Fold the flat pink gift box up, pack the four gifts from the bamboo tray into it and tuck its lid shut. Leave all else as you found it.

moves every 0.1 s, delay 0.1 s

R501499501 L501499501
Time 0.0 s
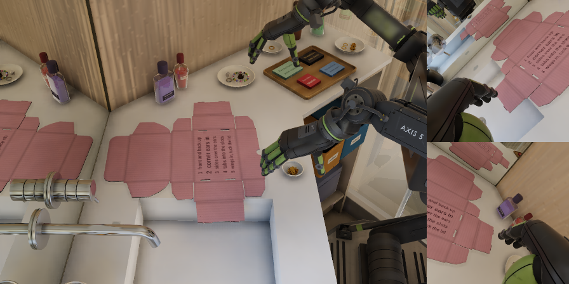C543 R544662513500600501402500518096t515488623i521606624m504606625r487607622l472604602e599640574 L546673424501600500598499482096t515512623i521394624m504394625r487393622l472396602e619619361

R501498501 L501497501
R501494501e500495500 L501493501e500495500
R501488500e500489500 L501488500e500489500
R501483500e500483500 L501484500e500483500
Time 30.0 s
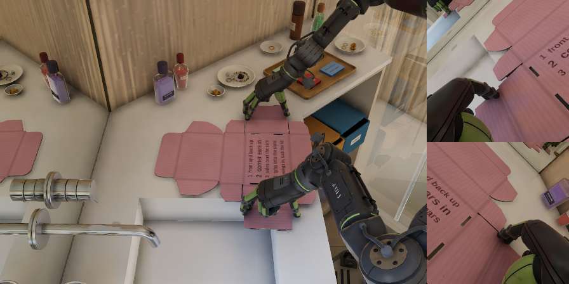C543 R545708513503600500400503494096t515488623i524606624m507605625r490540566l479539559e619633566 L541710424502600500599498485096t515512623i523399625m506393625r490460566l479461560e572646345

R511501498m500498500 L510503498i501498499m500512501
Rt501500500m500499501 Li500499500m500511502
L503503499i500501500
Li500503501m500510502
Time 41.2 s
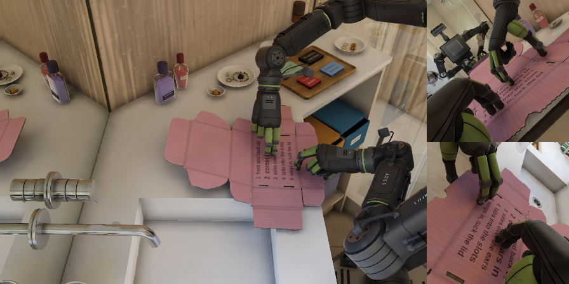C543 R543708486501600501492501400084t515498624i524596625m506596625r490540566l479539559e600639551 L567711458453587516582550473051t515486625i523421626m506421626r490460567l479461560e578675375

hold
hold
hold
L501499499
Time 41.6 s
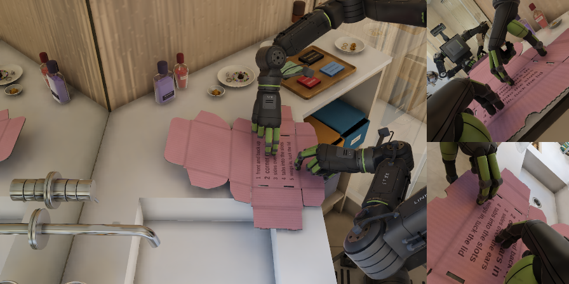C543 R543708486501600501492501400084t515498624i524596625m506596625r490540566l479539559e600639551 L567711459453587516583550473051t515486625i523421626m506421626r490460567l479461560e578675375

hold
hold
R501500499 L501499499
R501503499
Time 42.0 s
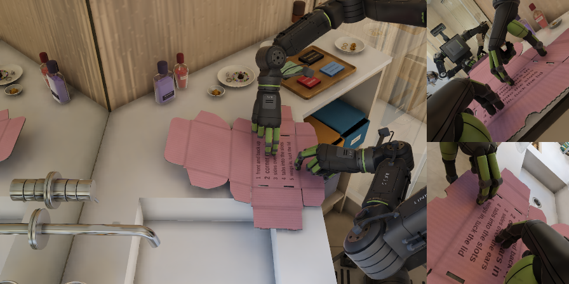C543 R543708486501600501492501400084t515498624i524596625m506596625r490540566l479539559e600639551 L567711458453587516583550473051t515486625i523421626m506421626r490460567l479461560e578675375

R501505499
R501507500
R501508500m500501501
Lt500499500
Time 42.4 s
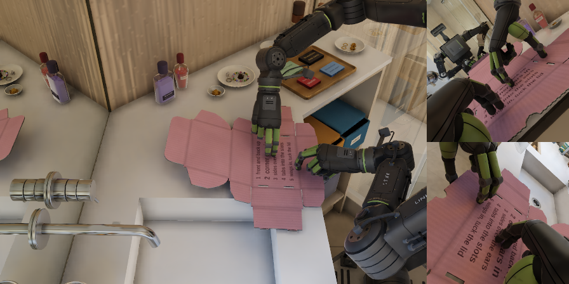C543 R543709485500600500492500400083t515498624i524596625m507595624r490540566l479539559e600640551 L568711458453587516582550473051t515487625i523421626m506421626r490460567l479461560e578675375

Rm499502502
Rm499503502 Lt501498499
hold
R502508501m499504502 L498496499500499499500
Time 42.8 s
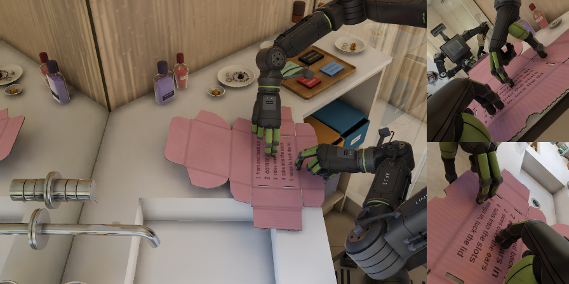C543 R543709485500600499492499400083t515497624i524596625m507595624r490540566l479539559e600640551 L567711458453587516583550473050t515486624i523421626m506421626r490460567l479461560e578675375

R502510501 L492487497499498496500
R502511501m499504502 L486478496498495492500
R502513501t499499500m499504502 L482473497497493488500t499497500e487488506
Rm500505502 L479473499497492487500t499495500e486487509
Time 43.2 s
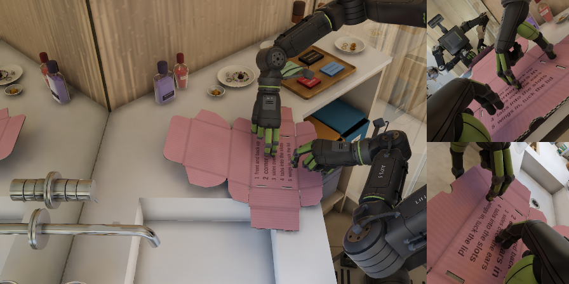C543 R543709485499600499491499400083t516498624i524596625m506595625r490540566l479539559e600640551 L563704457462592510589539478054t516490624i523421626m506421626r490460567l479461560e575671375

L474478499498491487500t499493500e489489508
L470485499498491486500e490490506
R503514502t498499500m500506502 L468493498498491486500t499492500e491490504
L467500498499493488500t499490500
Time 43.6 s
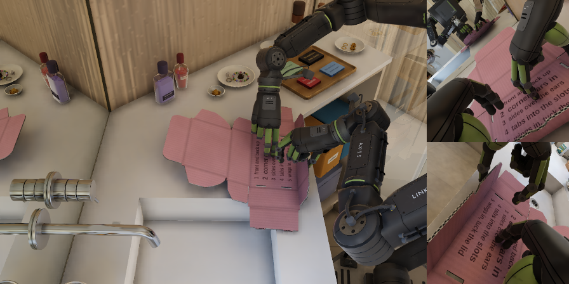C543 R542709485499600499491499400083t516498624i524596625m506595625r490540566l479539559e600640551 L552698457480598502597520489055t516491624i523421626m506421626r490460567l479461560e571667378

Rt497498500 L469507498500495490500t498489500
Rm500506502 L478509498500498494500t498488500
L498500498500500501500t498488500
Rm500507502 L516492498500502507500t497488499
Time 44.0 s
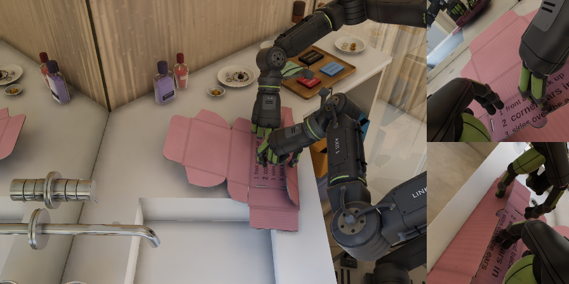C543 R542709485499600499491499400083t516498625i524596625m506595625r490540566l479539559e600640551 L545700457489599501599511493051t515486625i523421626m506421626r490460567l479461560e570666378

Rt497498499 L529492499500505511500
Rt497498499 L532497500501507513500e504505498
Rm500508502 L530504500502508513500t500497499
L523507500501507511500t501499500
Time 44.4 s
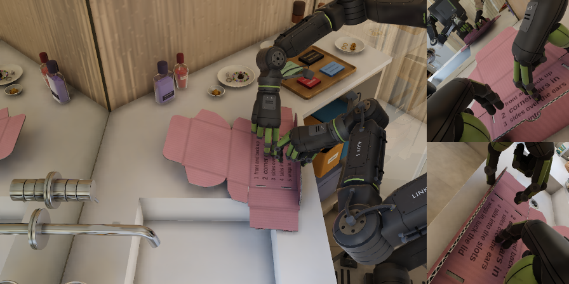C543 R542709485499600498491498400084t515497624i524596625m506595625r490540566l479539559e600641551 L557698457471596505594529484043t513478624i523421626m506421626r490460567l479461560e572669377

L513505500t501502500
Lt501506501
Lt501507501
Rm500509501 L499500499
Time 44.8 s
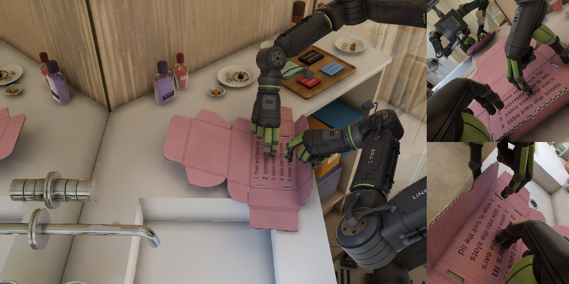C543 R542709485499600498491498400084t515497624i524596625m506596626r490540566l479539559e600641551 L560699457467594506592533481047t514483625i523421626m506421626r490460567l479461560e573670377

Lt501503500
hold
Rt498499500 L499500499
L498501499
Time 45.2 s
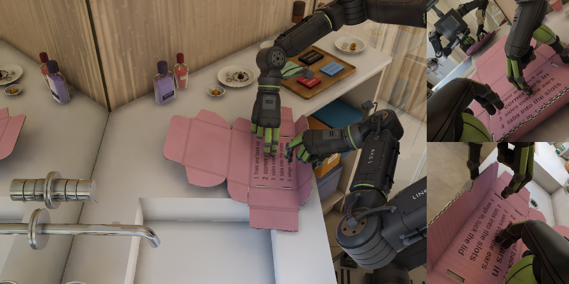C543 R542709486499600498491498400084t515497624i524596625m506596625r490540566l479539559e600641551 L560700457467594506592533481050t515486625i523421626m506421626r490460567l479461560e573670377

hold
Rm500509501
hold
R503514500t498498500m500510501 L500499499t500501500i500499500m500499500
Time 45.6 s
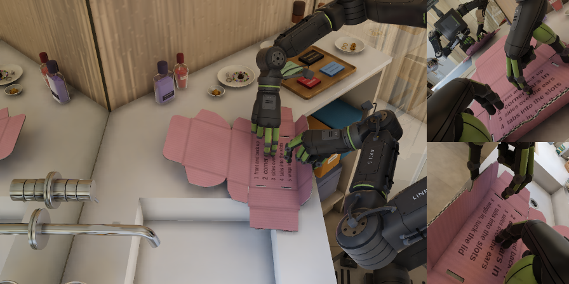C543 R542709486499600499491498400084t515497625i524596625m506596625r490540566l479539559e600641551 L560700457467594506592533481050t515486625i523421626m506421626r490460567l479461560e573670377

R503503500 L500489499
R502487500503500498500t498497499i500501500m500511500 L501475499t500502500i500498500m500498500
R501472501502503499500t501499500 L497466499500500499500t500503500i500497500m500497500e489487507
R501462504501508501500t502501500m500503499 L491465499500500497500t500502500i500498500m500498500e487484506
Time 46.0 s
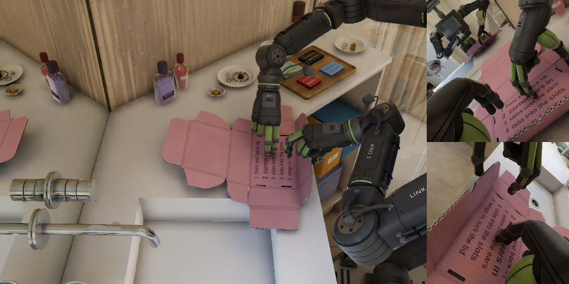C543 R542703486500600500489500401092t513495624i524597625m506606626r490540566l479539559e601637553 L559691457468595506593532482054t515487625i523419626m506419626r490460567l479461560e571667379

R504470509501512501500m500496499 L484472501500499495500t500505500i500495500m500495500e489485503
R505483514500516500500t501502500i500499500m500492500 L478483501499499494500t500502500i500498500m500498500e491487500
R504492517500518500500t500502500i500497500m500499500 L472489501499499493500t500506500i500494500m500494500e493488497
R504497517501519500500t500501500i500498500m500498500 L470492501499499492500t500502500i500498500m500498500e494489497
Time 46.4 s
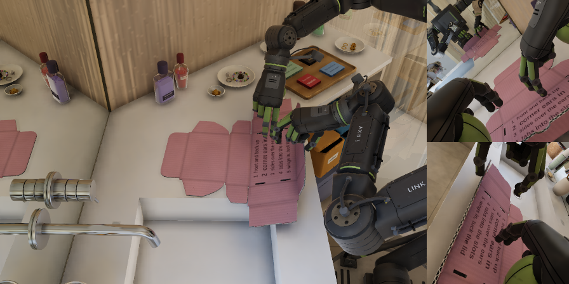C543 R544694492500600501467501406087t515497624i524596625m506601625r490540566l479539559e608631560 L550683457477597504596524483062t515491625i523415626m506415626r490460567l479461560e567661379

R504497516501519500500t500501500m500495500 L469493501499499492500t500506500i500494500m500494500e493489499
R505498515500519500500t500501500m500495500 L469494500499499493500t500503500i500497500m500497500e493490500
R505497516500519500500m500495500 L468494500499499494500t500506500i500494500m500494500e494490500
R504497516500519500500t500503500i500497500m500499500r500500499 L467495500500499495500t500503500i500497500m500497500e494489501
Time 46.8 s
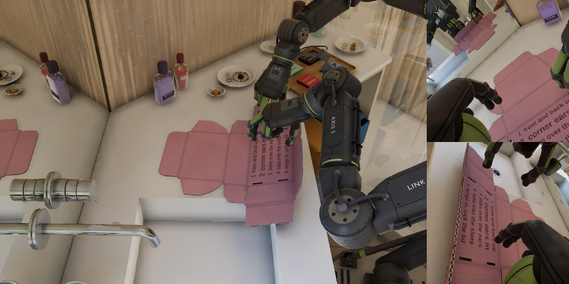C543 R545694500500600501441501419083t515498625i524595625m506597625r490540566l479539559e616628565 L535680458488599502598512484072t515496625i524409626m506409626r490460567l479461560e564656379

R504498516501519500500t500501500i500499500m500499500r500501500 L465497501500500495500t500506500i500494500m500494500
R505498516501519500500t500503500i500497500m500498500r500500499 L463499500500500496500t500504500i500497500m500497500
R504496516500519500500t500499500i500500501m500497500r500500501 L460500500500501497500t500506500i500495500m500494500
R504497516500519500500t500501500 L458503501
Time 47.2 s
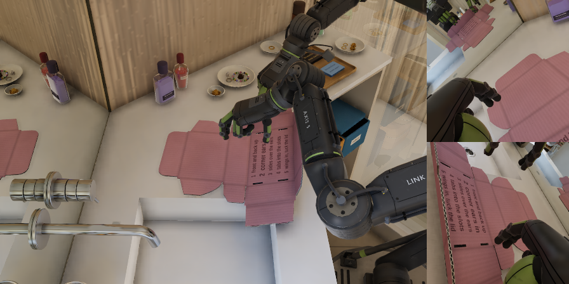C543 R547693507501600501420501440078t515501625i524593625m506595625r490540566l479539559e623627569 L519680459495600501598505483084t515503625i524404626m506404626r490460567l479461560e561652381

R505498516501519500500m500498500e512498505 L455504501500501500500t500505500i500495500m500494500
R505498515501519500500i500499500m500498500e510498504 L455505501500501500500
R504500516500519500500t500503500m500498500r500500499e509500503 L454505501501501500500t500505499i500495499m500495500
R504504516500519500500t500500499i500501500m500499500e507502502 L454506500501502500500
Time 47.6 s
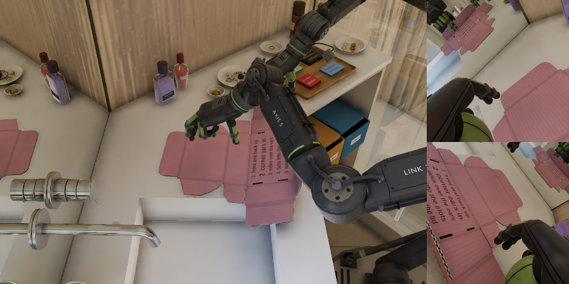C543 R549693515501600502406501465076t515502625i524593626m506593625r490540566l479539559e628626571 L498683460497600501598503482095t515508624i524398626m506398626r490460567l479461560e559648387

R504514513501516500500t500499500i500500499 L457505500t500504499i500496499m500496500
R504524507501510500500 L463505501500501501500
R502529503t500499500i500499500 L476503500
R501528500500501501500 L491500499
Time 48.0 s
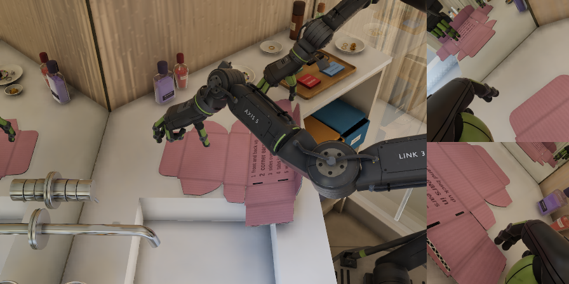C543 R549702519501600502402502481077t515501624i524593625m506592625r490540566l479539559e629630570 L482685461497600501598503480096t515512623i524395625m506394626r490460567l479461560e558643397

R502519499
R502507499
hold
hold
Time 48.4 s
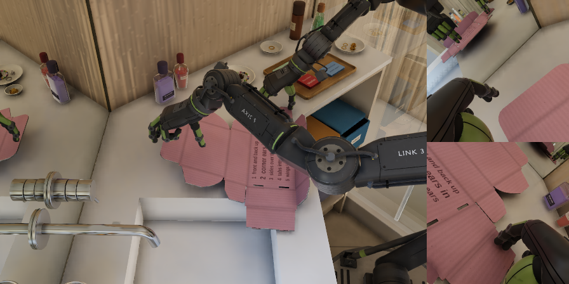C543 R550708519500600502402501481077t515501624i524592626m506592625r490540566l479539559e628633570 L481685461496600501598504480096t515512623i524395625m506394626r490460567l479461560e558643397

hold
hold
L502499499
R500499498
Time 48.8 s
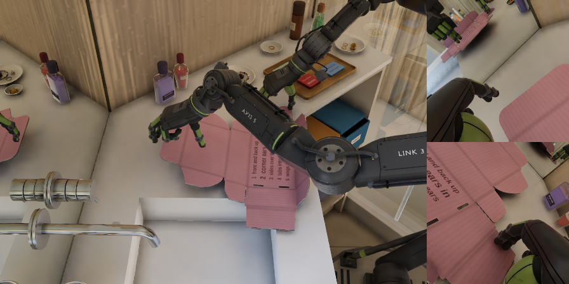C543 R550708519501600502402501481077t515501624i524592626m506592625r490540566l479539559e628633570 L481685461496600501598504480096t515512623i524395625m506394626r490460567l479461560e558643397

L502498499
hold
hold
hold
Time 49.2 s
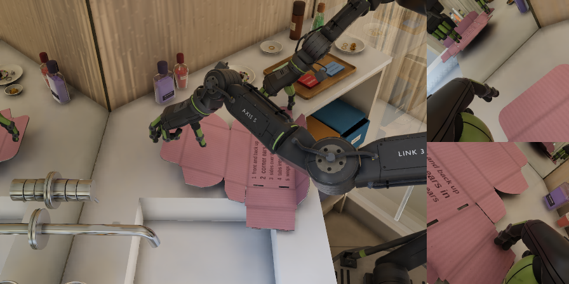C543 R549708519501600502402501481077t515501624i524592626m506592625r490540566l479539559e628633570 L482685461496600501598504480096t515512623i524395625m506394626r490460567l479461560e558643397

R501500499
R501503499
R501506499
R501507499
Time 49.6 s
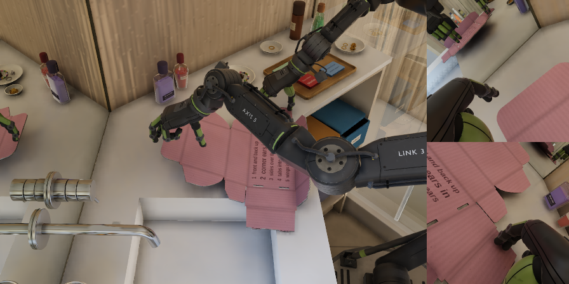C543 R549708519500600502402500481076t515501624i524592626m506591625r490540566l479539559e628633570 L482685461496600501598504480096t515512623i524395625m506394626r490460567l479461560e558643397

R502507499
Rm501502500 L500500499
R502507500
Ri500502500
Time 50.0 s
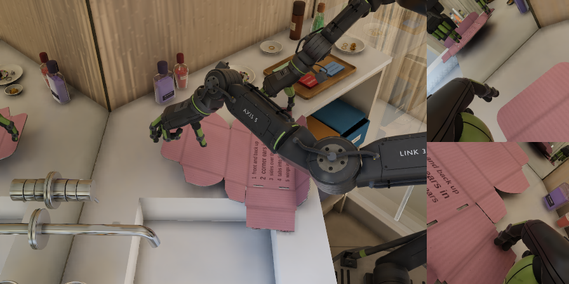C543 R549709519499600501402499481076t515500624i524591626m507592625r490540566l479539559e628634570 L482685461496600501598504480096t515512623i524395625m506394626r490460567l479461560e558643397

Rt500501501m500502501
R503508500 L498508501500502500500
R502510500t500502501 L495520503500503500500
R502512500i500503499 L496525504500503500500
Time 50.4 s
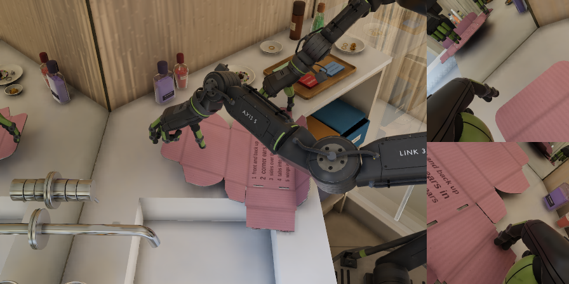C543 R549709519499600501402499481077t515500625i523591626m507592625r490540566l479539559e628634570 L481689461497600501597503478096t515512623i524395625m506394626r490460567l479461560e559644399

R503512500t500502500i500502499m500500501 L498523503
Rt500507500i500499500m500498500r500500499l500500499 L504516500
R504513500t501510501i500495501m500497501r500500497l501500497 L511508498
Rt501510501i500496501m500498501 L513495497e499503484
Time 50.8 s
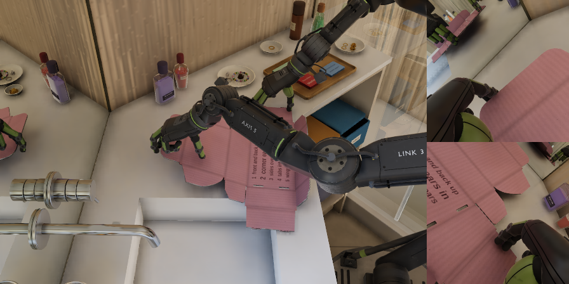C543 R548709519499600502402499481078t514498624i524592625m506590625r490540565l479539558e628634569 L482696462496600501597504476096t515512623i524393624m506394626r490460567l479461560e560648399

Rt501508501i500497501m500500501r500500497l501501497 L514484499i500502501m500501499
R505513501i500498500r500500497l500500498 L514475500500501499500i501505502
Rt502507501l500501498 L516472501t500498501m500502500
Rr500501498 L521467502t500495502r500500499
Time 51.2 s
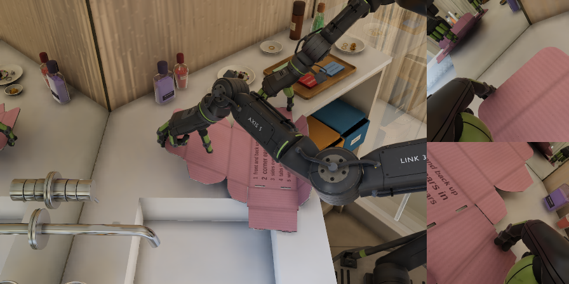C543 R548709519499600501402499481078t514498624i524592625m506590625r490540561l479539555e628634569 L488687461496600501597504476096t515511623i523390622m506395625r490460567l479461560e559646393

L527461503500501498500t500490503i501509503m500503501r500500498l500500498
Rt502506501m500501501r500501500l500500501 L533460503499501497500t500493502i501508503r500500497
Rt502505501i500499501r500500501 L538463503499501497500r500500497l500500498
Rr500500502l500500502 L541467503499501497500t500497500i501507502m500501500l500499498e497490492
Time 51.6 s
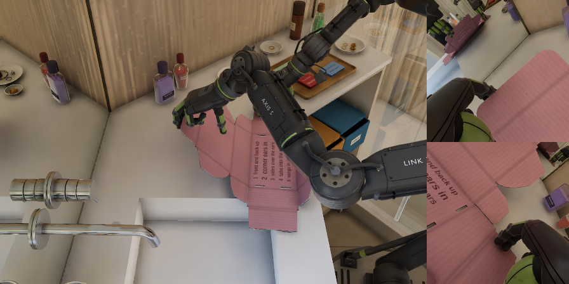C543 R548709519499600502402499481078t514498624i524592625m506590625r490541561l478540555e628634569 L500670462498600501597502477093t515503626i522392623m506398626r490460564l479461558e557643389

Ri500499500 L543471502499502497500t500494501i501509503m500504500r500499498e497490493
Rt502507501i500498500 L543477501499502497500t500498501i501507503m500502500
Rt502510501i500496500m500498500r500500499l501500499 L541483501499502497500
Rr500501497l500500498 L540488502499502497500
